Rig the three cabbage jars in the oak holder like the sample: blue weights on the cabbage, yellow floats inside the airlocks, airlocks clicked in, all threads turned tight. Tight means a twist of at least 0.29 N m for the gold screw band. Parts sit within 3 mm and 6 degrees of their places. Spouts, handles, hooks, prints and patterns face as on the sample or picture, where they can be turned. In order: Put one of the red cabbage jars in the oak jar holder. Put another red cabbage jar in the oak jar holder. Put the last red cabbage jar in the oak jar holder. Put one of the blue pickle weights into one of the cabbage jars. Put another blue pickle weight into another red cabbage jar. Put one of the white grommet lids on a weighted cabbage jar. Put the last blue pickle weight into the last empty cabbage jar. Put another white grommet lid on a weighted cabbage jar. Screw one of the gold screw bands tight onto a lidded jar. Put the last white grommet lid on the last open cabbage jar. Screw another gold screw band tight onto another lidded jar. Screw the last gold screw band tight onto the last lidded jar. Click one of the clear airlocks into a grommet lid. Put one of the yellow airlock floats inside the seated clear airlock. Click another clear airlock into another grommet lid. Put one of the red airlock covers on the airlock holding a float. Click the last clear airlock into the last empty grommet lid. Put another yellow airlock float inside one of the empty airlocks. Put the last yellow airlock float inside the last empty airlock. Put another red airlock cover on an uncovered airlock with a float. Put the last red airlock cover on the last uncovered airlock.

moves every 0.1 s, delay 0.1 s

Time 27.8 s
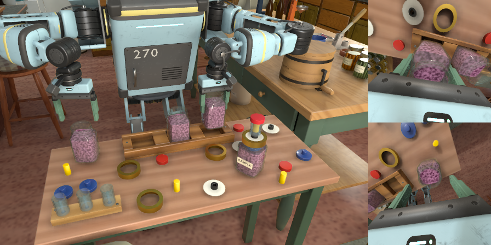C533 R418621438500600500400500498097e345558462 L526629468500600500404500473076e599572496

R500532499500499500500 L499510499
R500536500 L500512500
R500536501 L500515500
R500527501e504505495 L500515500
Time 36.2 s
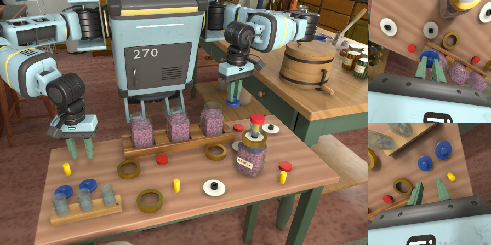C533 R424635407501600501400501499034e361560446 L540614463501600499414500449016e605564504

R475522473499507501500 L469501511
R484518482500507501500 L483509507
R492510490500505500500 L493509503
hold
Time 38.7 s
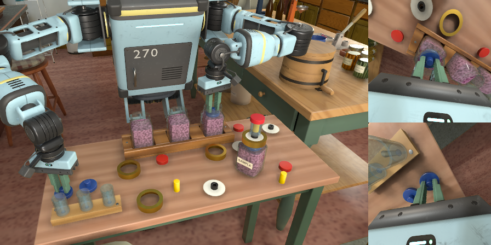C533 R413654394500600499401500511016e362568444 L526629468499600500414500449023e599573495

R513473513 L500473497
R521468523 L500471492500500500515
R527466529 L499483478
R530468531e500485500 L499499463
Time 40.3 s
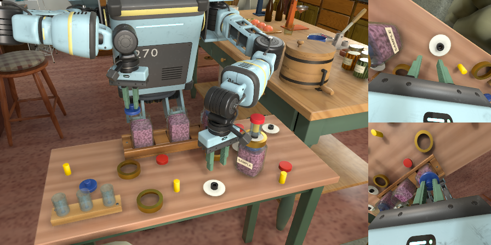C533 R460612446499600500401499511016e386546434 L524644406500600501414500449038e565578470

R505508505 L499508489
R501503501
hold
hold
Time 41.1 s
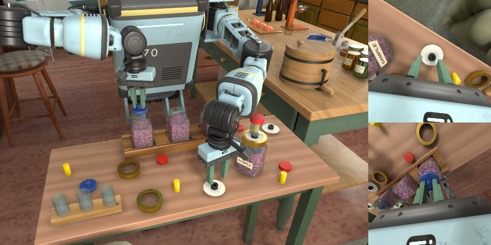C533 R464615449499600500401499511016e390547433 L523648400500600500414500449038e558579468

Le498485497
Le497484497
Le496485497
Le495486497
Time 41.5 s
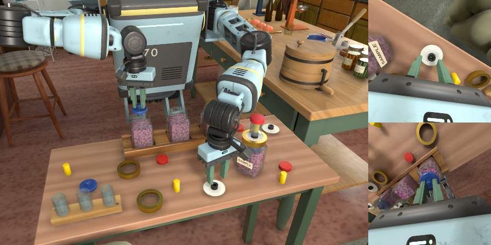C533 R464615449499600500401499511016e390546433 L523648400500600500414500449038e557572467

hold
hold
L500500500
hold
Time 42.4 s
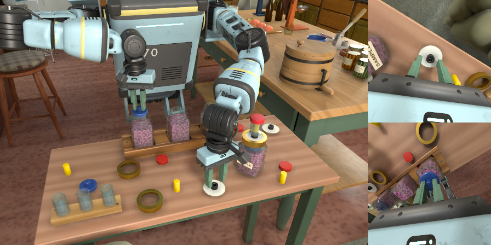C533 R463618450500600500401500511016e390548433 L522652400500600500414500449038e554571466

R500519501 L500509499
R500519500 L500503500
R500517500
R500513500
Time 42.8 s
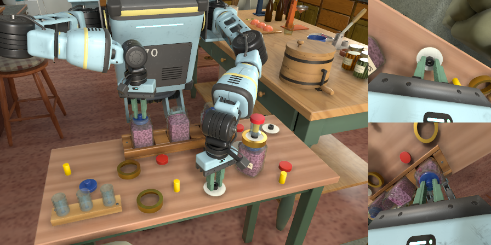C533 R463626450500600500401500511016e391553432 L522655399500600500414500449020e552573465

R500507500
hold
hold
R500500500500500500510
R500500500500500500507
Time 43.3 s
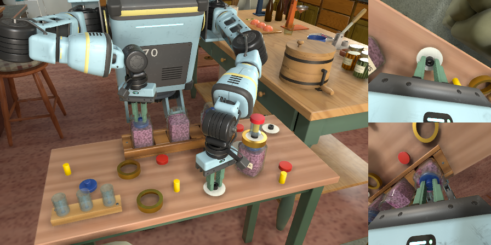C533 R463629450500600500401500511016e391555431 L522655400500600500414500449020e552573465

hold
hold
R500498500 L500499500
R500492500e499492501 L500493500
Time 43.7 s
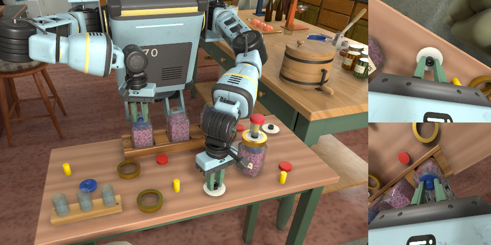C533 R463629450500600500401500511023e391555431 L522655400500600500414500449020e552573465

R500484500499500500500 L499485500
R499475499 L496477503
R497470496500500500511 L492474507
R490480487 L484471513
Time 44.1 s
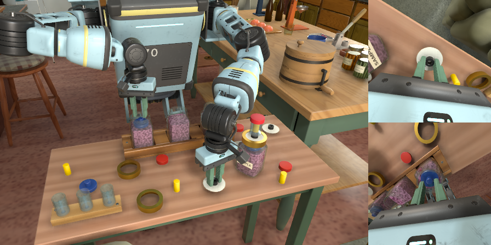C533 R463624450500600499401500511023e390551432 L522651400500600500414500449020e554569465

R483495476 L475472521
R476507468500501500500 L471473524e504473502
R474516464e473510509 L470475525e500475502
R473521463e476511509 L468476526e497478502
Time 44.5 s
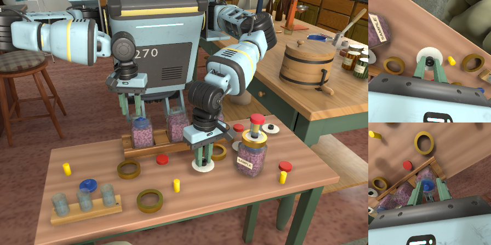C533 R458617442500600500401500511034e381550435 L514638407500600500414500449020e557558466

R474523464e480512508 L468477526e495480502
R474525465 L467479528e494481502
R475525465 L468479527e491482501
R475526465 L467479528e489483501
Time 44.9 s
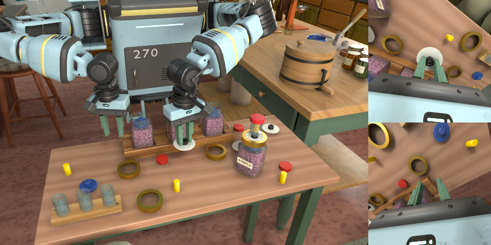C533 R447627426501600500401501512034e371556439 L500628419501600500414500449020e555549467

R475527466 L467481528e488485501
R476527466 L466482528500500501500e486485501
R478526469 L466485528e483487500
R483519477499500501500 L466485528e480486500
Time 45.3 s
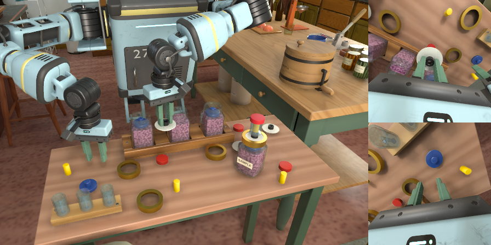C533 R434640409501600500401501512034e368561441 L484618433500600500414500449020e550542467

R489513486 L466489530e477489500
R496503492 L468492527e476491500
L471500525e478497499
L481506516e485500499
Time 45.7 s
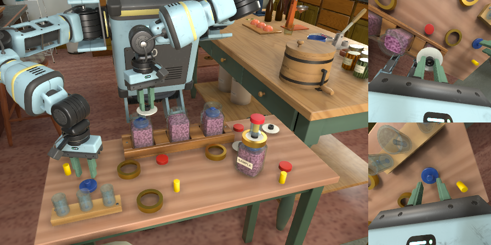C533 R429646402500600500401500512034e368564441 L471613444500600499414500449020e540536468

L490510508
L497507503
hold
hold
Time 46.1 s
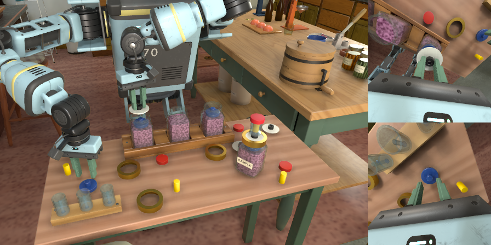C533 R429646402500600499401500512034e368564441 L463616450500600500414500449020e535537467

R500500500 L500500500
R500502499 L500501500
R499508498 L500505500
R498514498501500500500 L500509501
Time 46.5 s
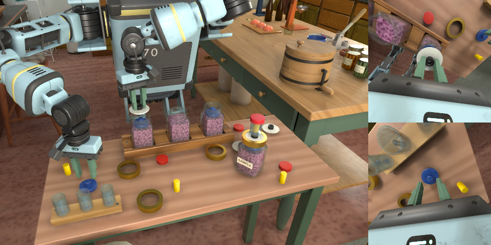C533 R429647401500600499401500512034e368564441 L463617450500600500414500449020e535537467

R499517499 L500511501
R500516499500500500473 L500511501
R500510500 L500510500
L500508500
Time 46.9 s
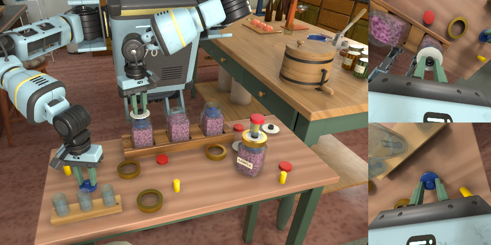C533 R429653401500600500401500512021e370567440 L463621451500600500414500449020e535539466

hold
L501501500501500500500
hold
hold
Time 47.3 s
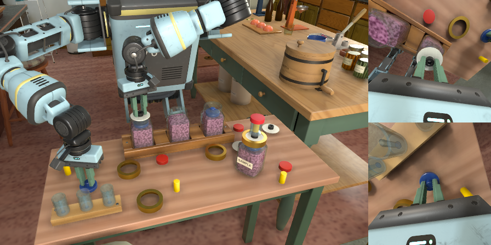C533 R429654401500600500401500512016e370567440 L464623451500600501414500449020e535541466

hold
hold
L500500500500500500513
hold
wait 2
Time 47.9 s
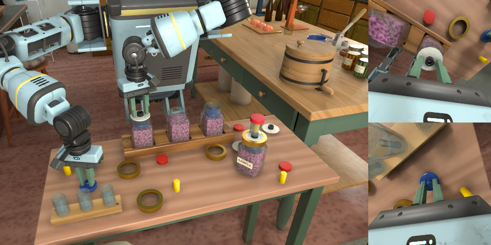C533 R429654401500600500401500512016e370567440 L464623451500600501414500449032e535541466

R500496500 L500496500
R500488500 L500487500499500500500
R503476502 L505481500499502500500
R508463506 L514481500499505500500
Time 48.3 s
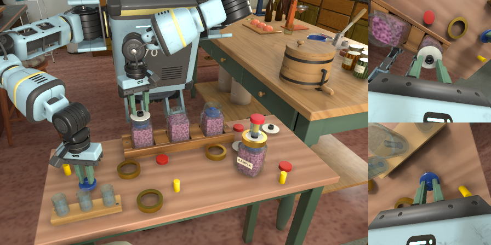C533 R429650401500600500401500512016e369567440 L464619450500600500414500449033e535540466

R514458511e498490501 L528487500500507500504e527489506
R521459517e503481499 L542493501500507500500e539493509
R526464522e509478496 L550499501500506500500e546498511
R530467525e512481494 L553502500500506500500e547498512
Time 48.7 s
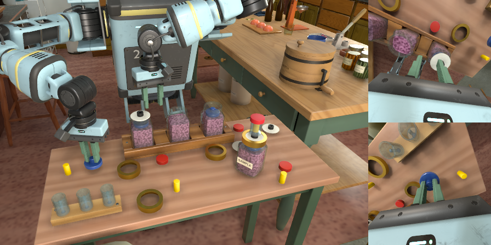C533 R436632407500600500401500512016e368560441 L478614451500600499409500458037e547535469

R532474528 L553505500501505500500e544501515
R534476529 L552506500500504499500
R535480530 L552508500500504499500
R536482530 L551509500500505500500
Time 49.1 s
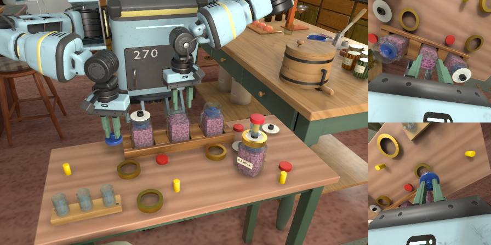C533 R448622418500600500401500512016e375553437 L498616450500600499407500464037e568536476

R536485531e531486491 L551512501500505500500e537508524
R537487532 L551514501500504499500
R537489532 L549516500500504499500
R537492533501500499500 L548520500501505499500
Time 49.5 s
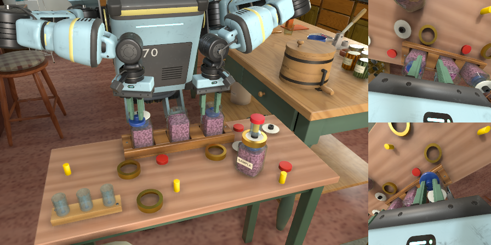C533 R466615433499600500401499512016e388548433 L524622450500600499404500471037e585539486

R538493532e540491495 L547523500500505500500e526514523
R538495532 L545527500500505500500
R538497532 L539532501500505499500
R537501532 L532538500500505499500
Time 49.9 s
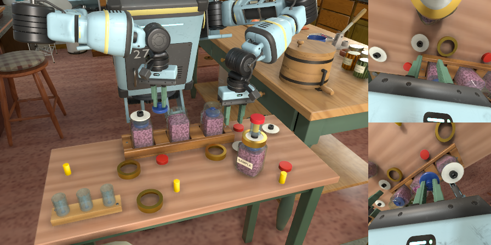C533 R483612448500600500401500512016e406544431 L544633450500600500402500479037e597546496

R530505527 L522536500500505500500
R519508517 L511528500499504500500e501512499
R509508508 L503517500e498506496
Re505500501 L500506499
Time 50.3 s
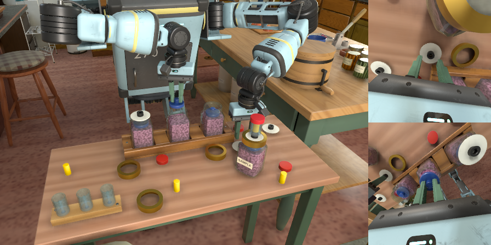C533 R494614458500600500401500512016e423545431 L552647451500600500401500486037e601554499

hold
R501498500
hold
R500500500
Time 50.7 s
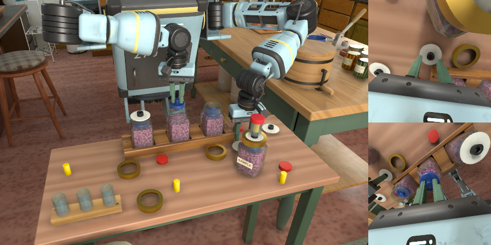C533 R494615458500600500401500512016e424545431 L552648450500600499401500486037e601555498

L499501500
R500505501 L498507499501500500500
R501510501 L498514499e498514495
R501514501 L499517499e500520498
R500517501 L500515500500500500472e500516499
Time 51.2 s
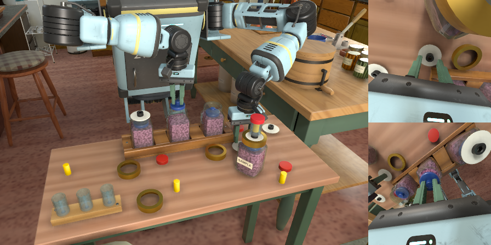C533 R495617458500600500401500512016e425546431 L551651450500600500401500486037e600558497

R500519501 L500509500e499508499
R499521501
R500517500
R500512500
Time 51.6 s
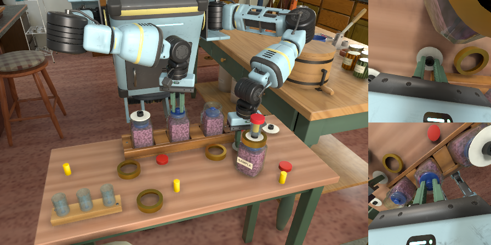C533 R495624459500600500401500512016e426551430 L551655450500600500401500486021e600562497

R500506500
R500502500
hold
hold
